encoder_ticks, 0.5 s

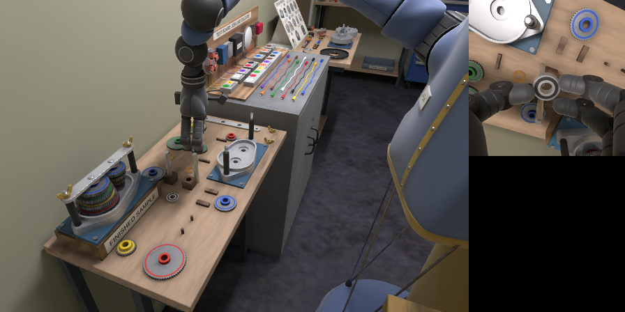R joints 117 20 -112 108 -70 19 81, 714 -4 153, 2 0 -100, -9 100 0, 24, tips 0 -26 159, 15 22 161, -15 19 160. Torso joints 644. Base. Camera 468 725 656, 15 -80 -58, -98 -19 0
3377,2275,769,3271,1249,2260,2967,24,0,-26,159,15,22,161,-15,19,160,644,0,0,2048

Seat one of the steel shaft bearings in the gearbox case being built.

3407,2411,738,3423,1251,2229,2876,9,0,-16,154,15,12,156,-15,13,157,645,0,0,2048
